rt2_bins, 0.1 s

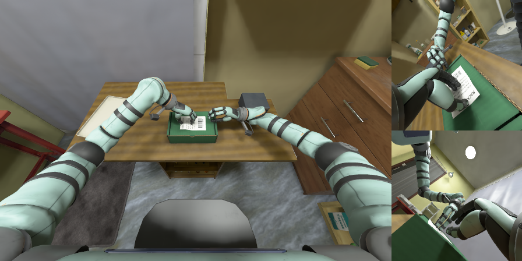R 501 -72 867, -3 88 -47, -2 47 88, 16, tips 13 25 105, 17 53 105, 3 54 105. L 497 41 846, 0 -3 -100, -4 100 -3, 32, tips 13 -19 104, 18 -64 105, 4 -63 105. Base. Head 0 48. Camera 154 -3 1317, 54 0 -84, 0 -100 0

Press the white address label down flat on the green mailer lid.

0 128 128 128 128 128 128 204 128 128 128 128 128 128 128 128 128 128 128 128 128 128 128 90 127 129 128 128 128 128 128 128 128 128 128 128 128 128
